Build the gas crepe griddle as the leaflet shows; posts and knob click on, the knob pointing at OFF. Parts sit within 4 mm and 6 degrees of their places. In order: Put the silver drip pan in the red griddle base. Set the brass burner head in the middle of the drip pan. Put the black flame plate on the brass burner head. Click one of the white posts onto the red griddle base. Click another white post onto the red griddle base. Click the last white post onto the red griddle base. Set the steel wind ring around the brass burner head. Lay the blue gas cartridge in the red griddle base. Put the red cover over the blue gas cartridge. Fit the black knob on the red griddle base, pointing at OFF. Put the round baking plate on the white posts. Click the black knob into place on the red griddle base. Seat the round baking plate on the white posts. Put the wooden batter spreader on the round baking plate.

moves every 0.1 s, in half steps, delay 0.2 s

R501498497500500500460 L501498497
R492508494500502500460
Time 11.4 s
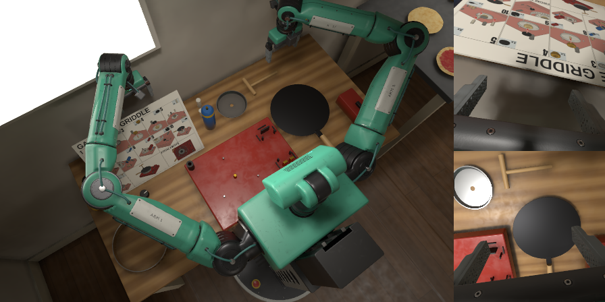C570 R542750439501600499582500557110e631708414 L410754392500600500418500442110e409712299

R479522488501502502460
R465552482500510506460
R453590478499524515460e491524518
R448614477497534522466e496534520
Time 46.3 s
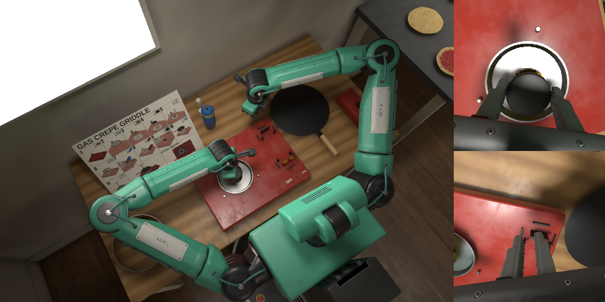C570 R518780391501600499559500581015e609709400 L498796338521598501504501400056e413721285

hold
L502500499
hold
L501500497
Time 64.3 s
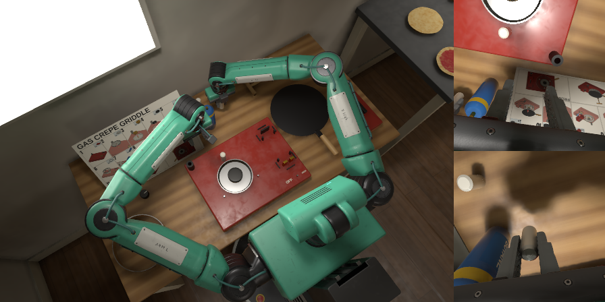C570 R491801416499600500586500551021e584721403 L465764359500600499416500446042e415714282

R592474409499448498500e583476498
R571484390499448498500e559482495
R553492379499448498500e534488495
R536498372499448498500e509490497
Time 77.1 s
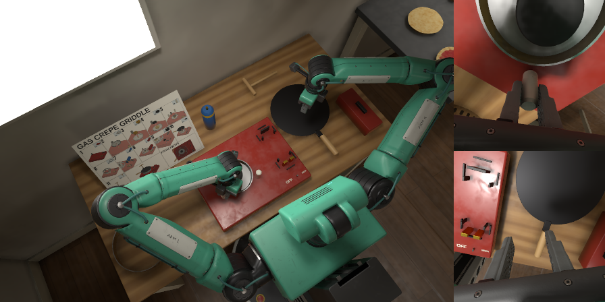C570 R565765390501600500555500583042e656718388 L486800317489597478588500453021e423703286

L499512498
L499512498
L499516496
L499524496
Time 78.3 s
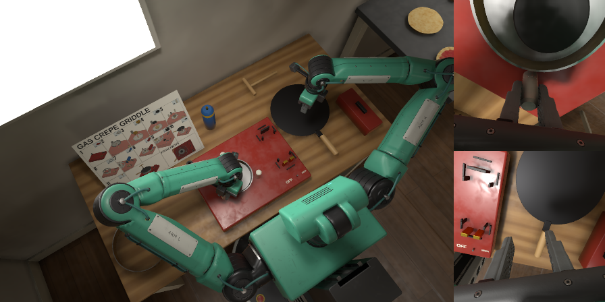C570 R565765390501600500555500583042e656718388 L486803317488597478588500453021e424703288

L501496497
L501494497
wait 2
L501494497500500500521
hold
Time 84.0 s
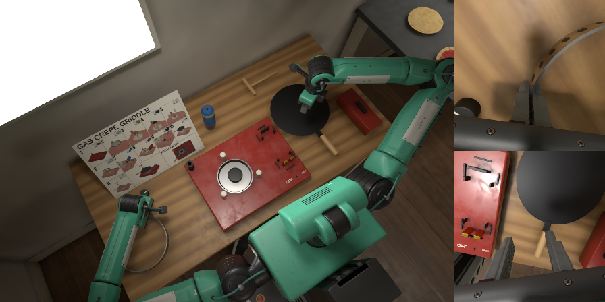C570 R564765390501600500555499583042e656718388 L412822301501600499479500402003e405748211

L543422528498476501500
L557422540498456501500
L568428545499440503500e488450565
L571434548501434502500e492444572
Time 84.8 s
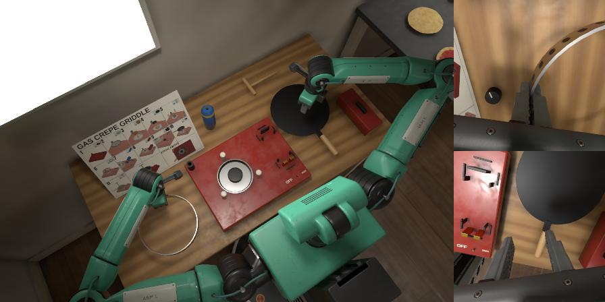C570 R564765390501600500555499583042e656718388 L434793317501600499543499410003e402731233

L584462556499432498500
L587472558499432498500
L587482558500436500500e534444603
L587496558500448500500e541450604
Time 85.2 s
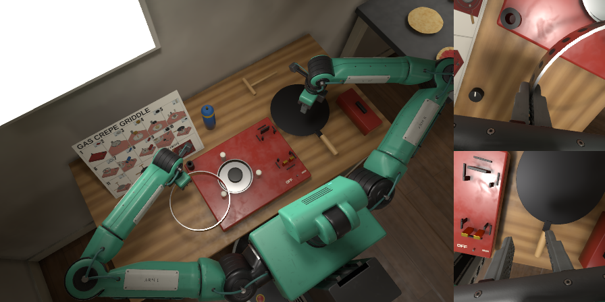C570 R564765390501600500555499583042e656718388 L452784330501600499583499444003e405718254

L581512555499462498500e540468601
L557532538499478498500
L529542518
L510528505
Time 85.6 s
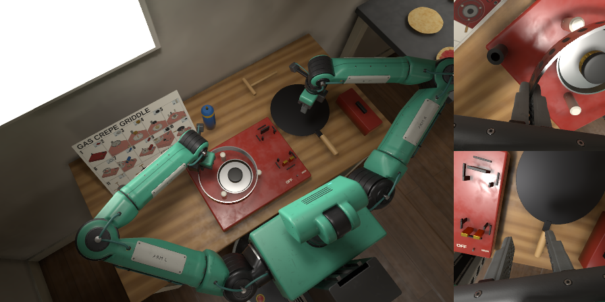C570 R565765390501600500555500583042e656718388 L470785342500600498597500477003e413710274

L501508497
hold
hold
L500498500
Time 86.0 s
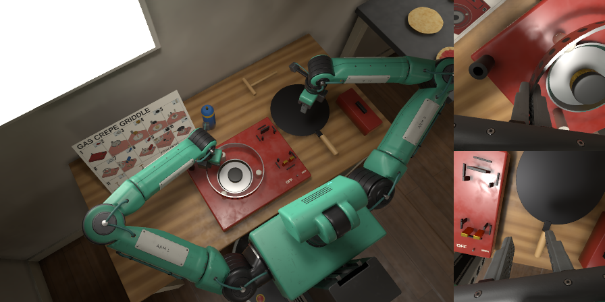C570 R564765390501600500555500583042e656718388 L472790344500600499598499478003e413711276

L500498500501500497500
L499502498
L497506499504500499500
L498510501504500499500
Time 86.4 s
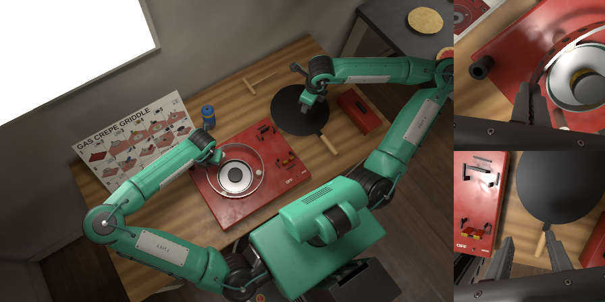C570 R565765390501600500555500583042e656718388 L472790344501600499598499478003e413712276

L500512500
L501512497
L501514497
L501518497
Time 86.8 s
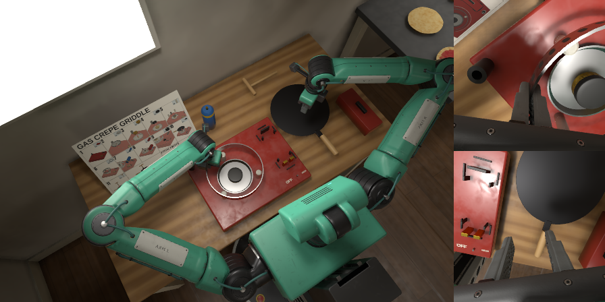C570 R564765390501600500555500583042e656718388 L472793344501600501598499478003e413713276

L499524498
L499528498
L501530497e499510511
L501530497
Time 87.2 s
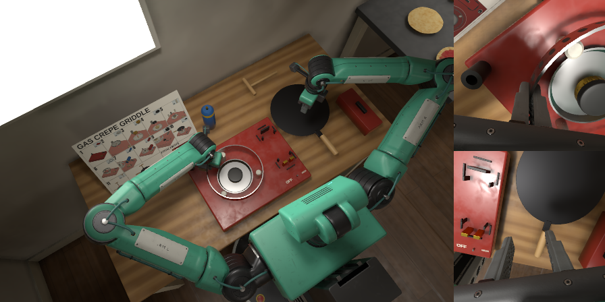C570 R564765390501600500555500583042e656718388 L472798345501600501598499478003e412716278

L501528496
L501524496
L501516497
L501508497
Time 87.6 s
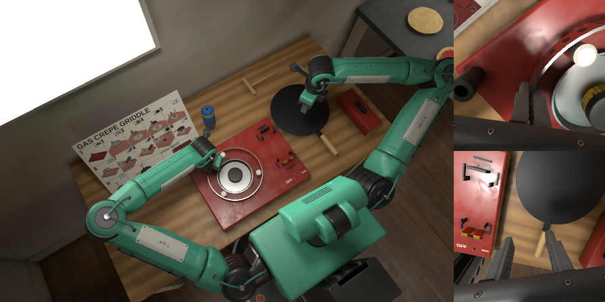C570 R564765390501600500555500583042e656718388 L472805344501600501598499478003e412718280

L499502498
hold
hold
hold
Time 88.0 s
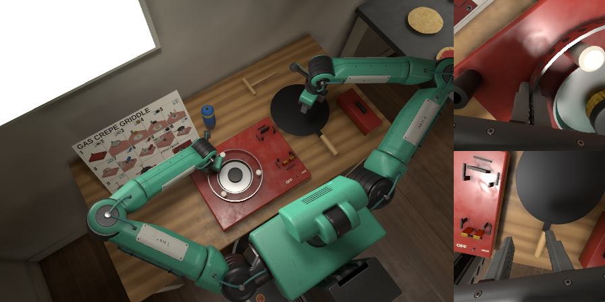C570 R565765390501600500555500583042e656718388 L472807344501600501598499478003e412719281

L501500497500500500519
hold
hold
hold
hold
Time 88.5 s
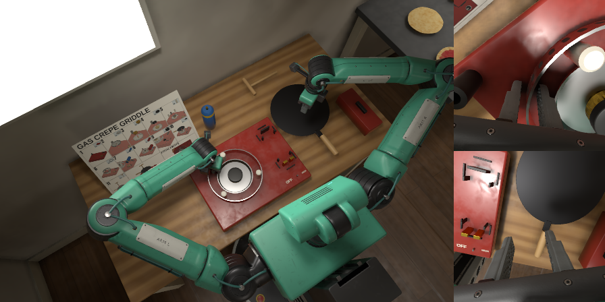C570 R564765390501600500555500583042e656718388 L472807344501600501598499478022e412719281

hold
L499484498
L499460498
L503432508503498501500
L508412523505494503500e520456498
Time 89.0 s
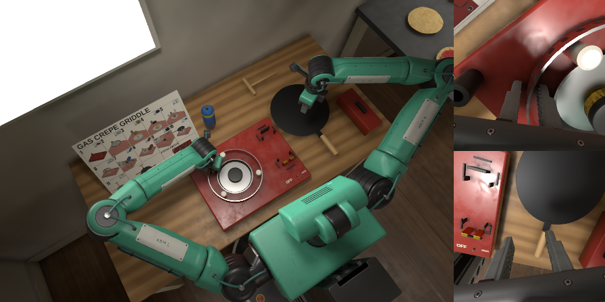C570 R564765390501600500555500583042e656718388 L472803344501600501598499478022e412717280

L509420541512484511540
L510450556521468520540
L511478564531458523540
L508494563535456524500
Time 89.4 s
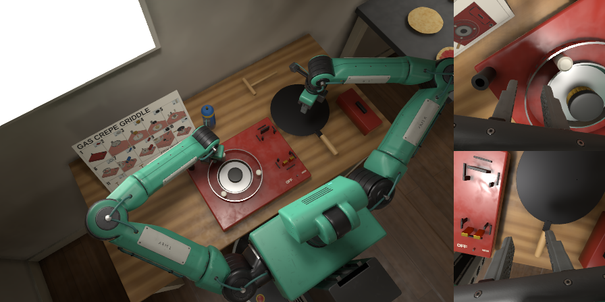C570 R564765390501600500555499583042e656718388 L474788353492599510599509492054e418707282

L507500559539458523500
L509504558542458520500
L511506558545460517500e562478560
L509504558547462514500e564488561
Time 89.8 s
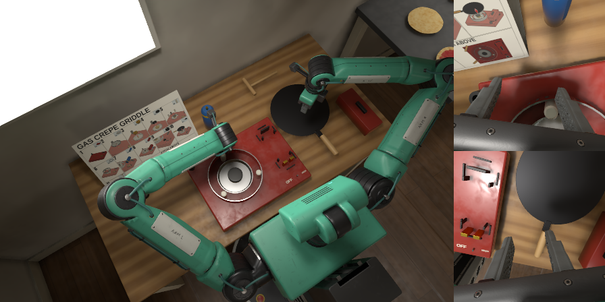C570 R565765390501600500555500583042e656718388 L475788367468590531593523530072e431699294

L508504556549464513500e559500563
L508506556552466510500e558512567
L509508558553470508500
L507514561551474506500
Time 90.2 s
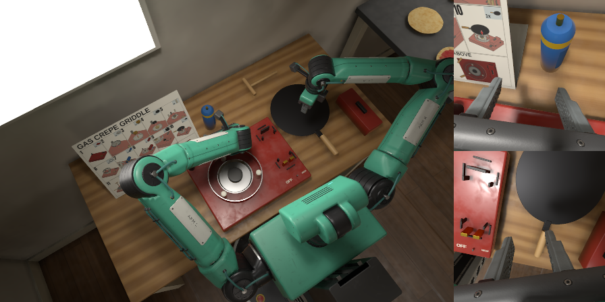C570 R565765390501600500555500583042e656718388 L477789381448570549578514561072e445698308

L502522558537480505500
L496532546517490501500
L494528527e512526523
L496512508e508510510
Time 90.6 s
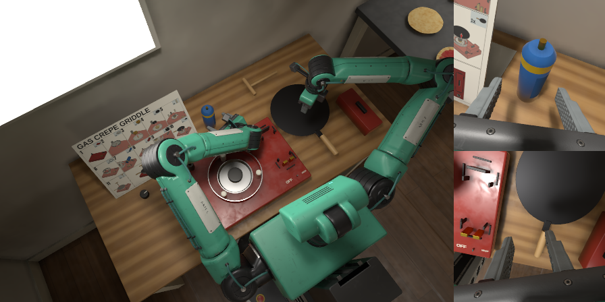C570 R565765391501600500555500583042e656718388 L478795394438554557567499574072e453707320

hold
hold
hold
hold
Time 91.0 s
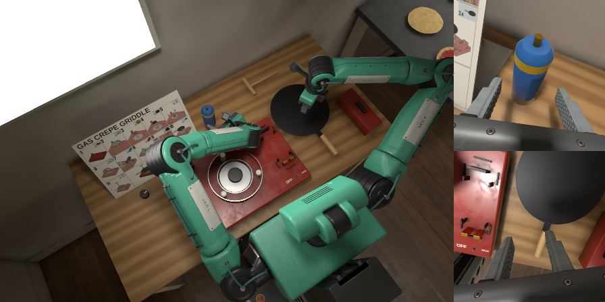C570 R565765390501600500555500583042e656718388 L477796395438554557568499574072e454707321

hold
L496498495
hold
hold
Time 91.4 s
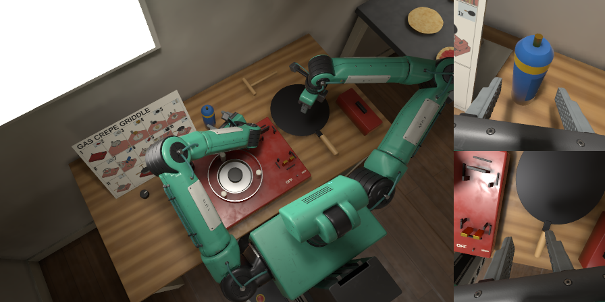C570 R565765390501600500555500583042e656718388 L477796395438554557568499574072e453707321

hold
L493504504503500501500
L485508511503502503500
L480514517
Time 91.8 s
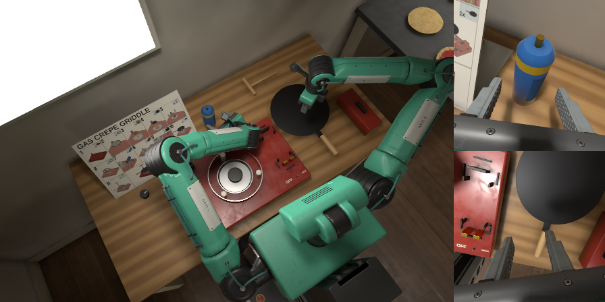C570 R565765390501600500555500583042e656718388 L477797396438553558568499574072e453708321

L477516518
L477516518
L478516518
L478518518
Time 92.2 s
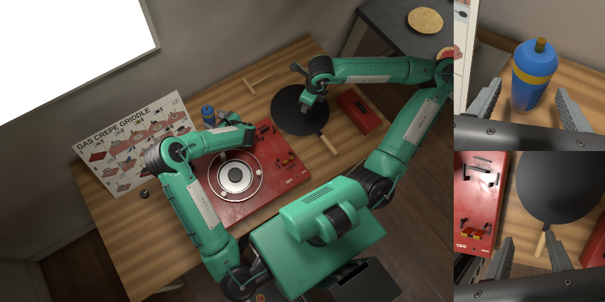C570 R565765391501600500555500583042e656718388 L472800400438552559568499573072e451712322

L478516518e487528506
L485510511e480532502
L491506505e482528502
Le490516501
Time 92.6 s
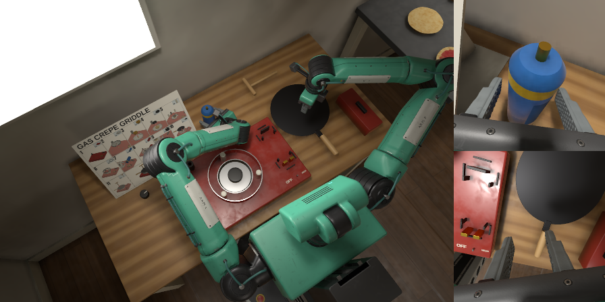C570 R565765391501600500555500583042e656718388 L468804404438553558568499573072e448717323

L499498498
hold
L499498498500500500460
L499498498500500500460
L499498496500500500460
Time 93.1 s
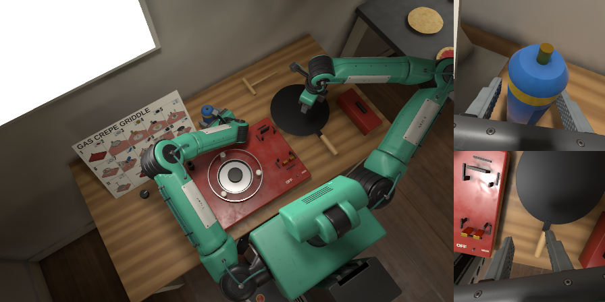C570 R565765390501600500555500583042e656718388 L467805405438552559568499573072e447719323

L501498496502500499460
L501498496500500500490
L499498498500500500490
L499498498500500500490
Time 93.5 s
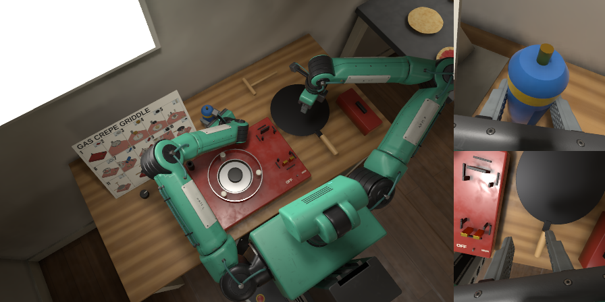C570 R565765390501600500555500583042e656718388 L467805405438552559568499573051e447719323

hold
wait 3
L506470494
L517444488497504503500
L535438478482516515500
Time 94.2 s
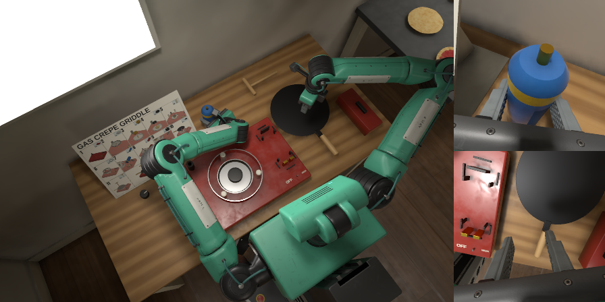C570 R565765391501600500555500583042e656718388 L467804405438553558568499573051e447717322

L549450471466528524500e539440491
L550464473459536528500
L542476475458538531500
L537482477458540531500
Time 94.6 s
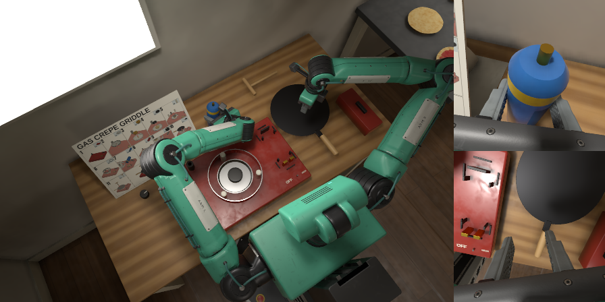C570 R565765390501600500555500583042e656718388 L476792400440555558577520560051e453705319

L537484479458542531500
L539484477458542531500
L539486477459542530500e534470493
L539488479461544528500e531472492
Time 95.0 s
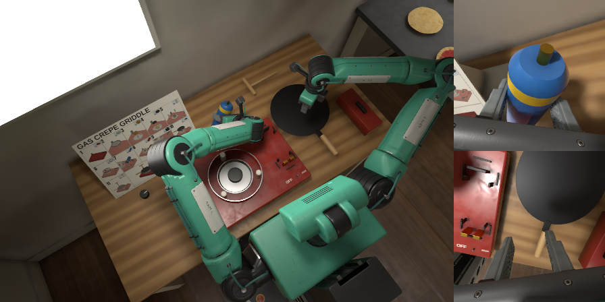C570 R564765390501600500555500583042e656718388 L485789396445561556581554522051e460697318

L541490476461546528500
L538490475461546530500
L539492477463546529500
L541494478463548529500
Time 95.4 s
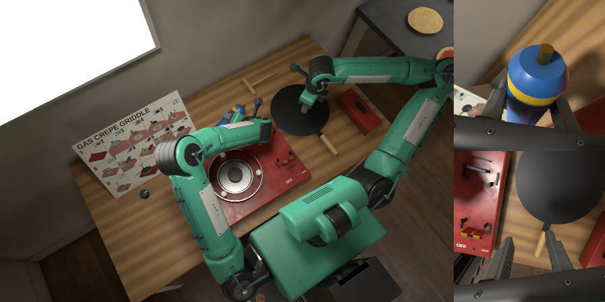C570 R565765390501600500555500583042e656718388 L494787391450567555567570476051e466691316

L541496476463550529500
L541498476465550528500
L541498476466550526500e520490498
L541500476466550526500e520490498
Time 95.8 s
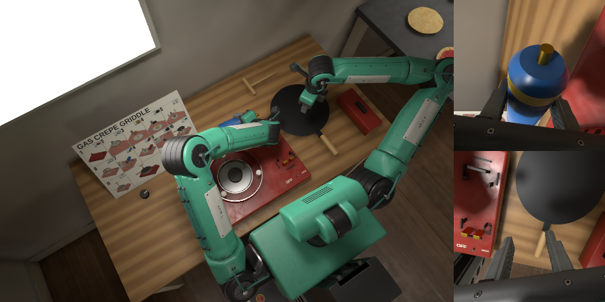C570 R565765390501600500555500583042e656718388 L503786387454571553534569436051e471688315

L541500476469552527500
L541500476469552527500
L541504476468552525500
L541506476470554525500
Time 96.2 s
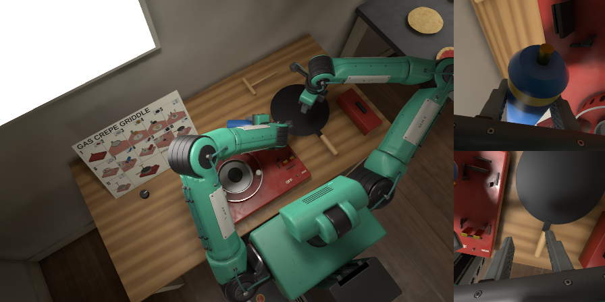C570 R565765390501600500555500583042e656718388 L512787382460576551491553415051e475686314

L541506476472556524500
L541508476473556526500e515502508
L542508475475556525500e520502508
L549512471476554523500e521506512
